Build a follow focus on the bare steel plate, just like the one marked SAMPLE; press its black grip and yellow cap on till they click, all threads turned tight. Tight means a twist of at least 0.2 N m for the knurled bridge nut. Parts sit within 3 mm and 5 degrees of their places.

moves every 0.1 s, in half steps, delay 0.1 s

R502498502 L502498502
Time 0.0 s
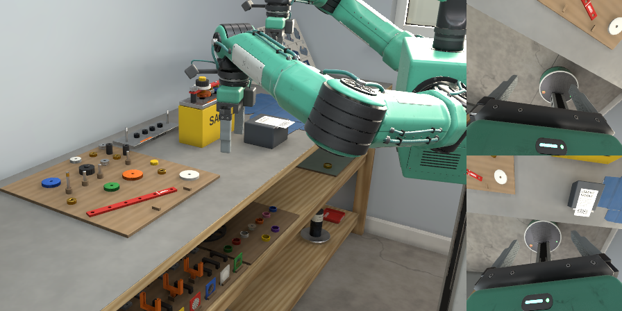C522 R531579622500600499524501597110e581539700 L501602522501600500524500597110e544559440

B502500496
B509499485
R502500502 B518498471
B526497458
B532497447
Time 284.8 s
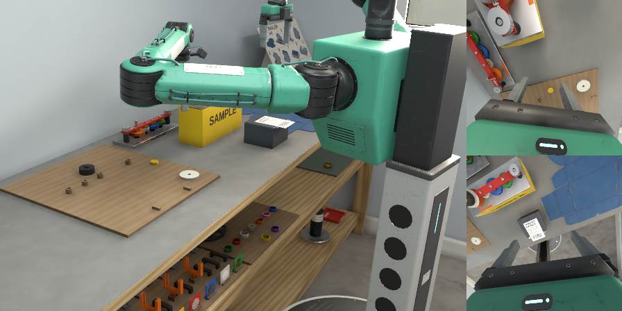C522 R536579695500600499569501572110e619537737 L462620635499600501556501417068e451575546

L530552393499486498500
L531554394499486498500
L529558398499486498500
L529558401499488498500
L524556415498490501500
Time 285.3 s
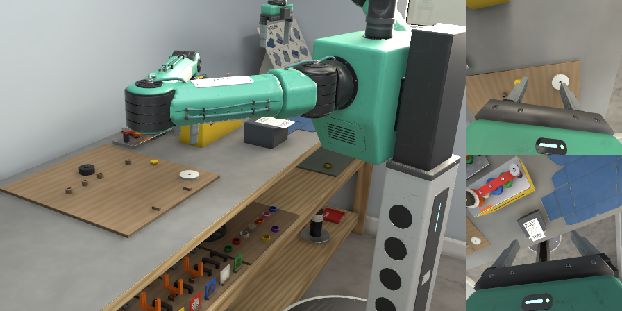C522 R536579695500600499569501572110e619537737 L469635606500600500567500426068e459580516

L520552433498490501500
L514546459
L507540480
L504526492
L503510498500498500500
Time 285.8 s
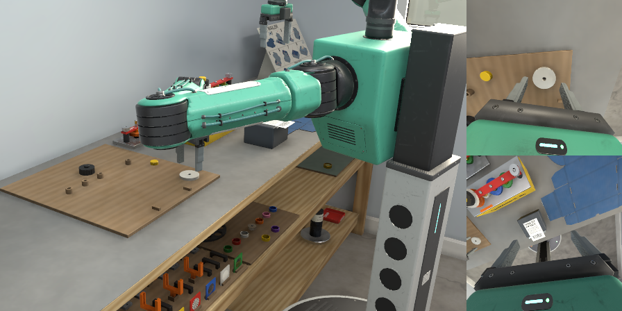C522 R536579695500600500570501572110e619537737 L473649593500600500571500429068e467583501

hold
L503498500500500500500
hold
hold
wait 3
L504498502
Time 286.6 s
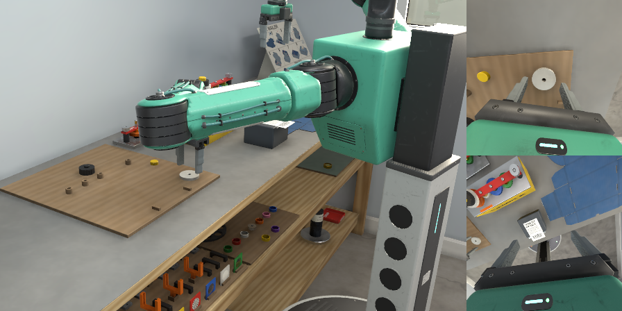C522 R536579695500600500569501572110e619537737 L473649593500600500571500430068e468583501

hold
hold
hold
L503510500
L501522502
L501526502
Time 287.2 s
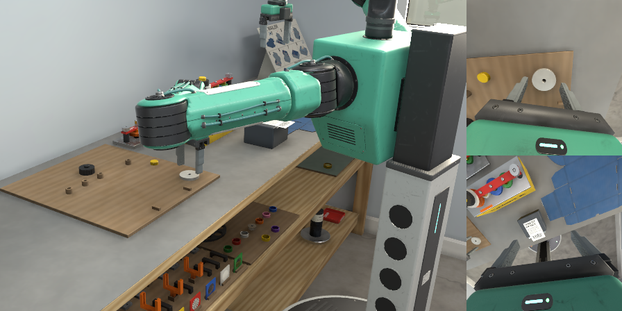C522 R536579695500600500569501572110e619537737 L473650593500600500571500430068e467583501

L503522500
L503512498
L502502499500500500460
L501498502500500500460
L503498500500500500460
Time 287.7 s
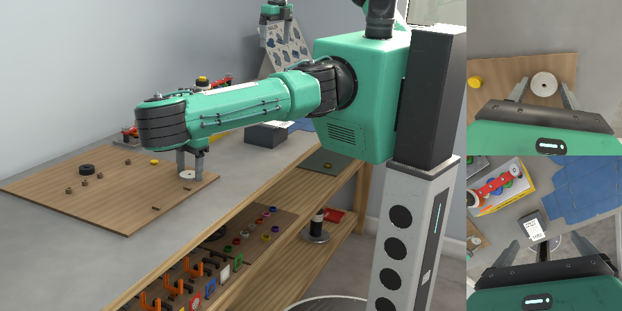C522 R536579695500600500569501572110e619537737 L473655593500600500571500430056e467584502

L503498500500500500490
L501494502500500500490
L499476506500500500490
L492456513501498502500
L473448540500496500500
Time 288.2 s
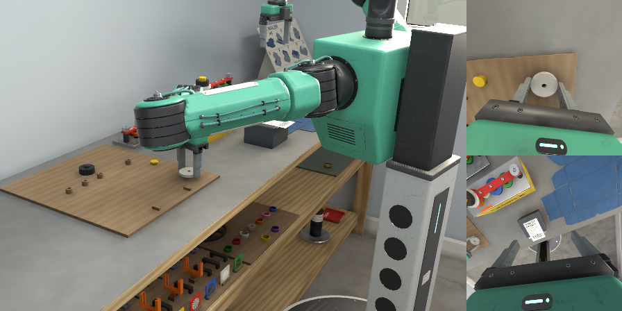C522 R536579695500600500569501572110e619537737 L472652594500600500571500430054e467584502

L455450571500492500500e457490569
L444462589500492500500
L438472594500490500500
L438478594500490500500
L438478594501490502500
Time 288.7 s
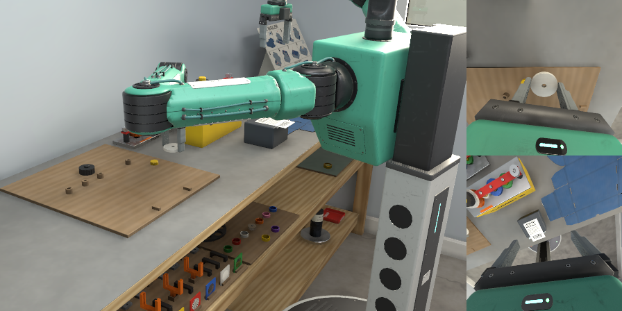C522 R536579695500600500570501572110e619537737 L458642616501600499576499436054e457582520

L438478594501490502500e473494598
L438480594501490502500e478490601
L438480594500490503500
L438480594500490503500
L436478595502490503500
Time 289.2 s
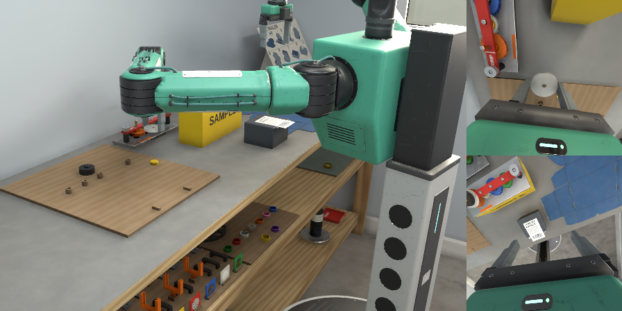C522 R536579695500600500569500572110e619537737 L440637642501600499582498443054e450581547

L438480594502490503500e499492606
L443488585501492502500e507494602
L451498571501494502500e509502593
L467514547501494502500e508508564
L484524522
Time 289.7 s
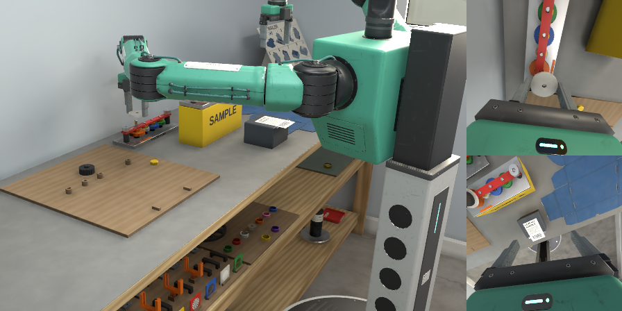C522 R536579695500600500569501572110e619537737 L424634665501600500586499450054e451580574

L495518506
L498506501
L500500500
hold
hold
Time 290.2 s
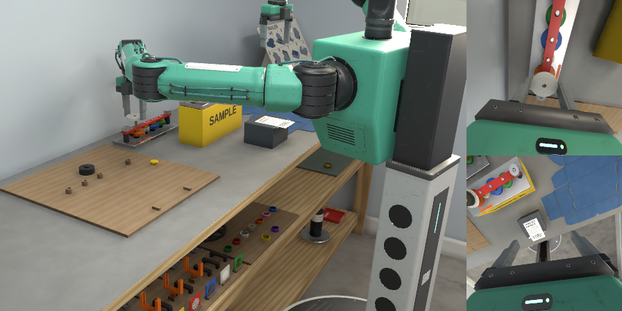C522 R536579695500600500569501572110e619537737 L423637667500600500587500450054e452581578

hold
hold
hold
L503498498
L502498496
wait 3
L503500500
L506504501
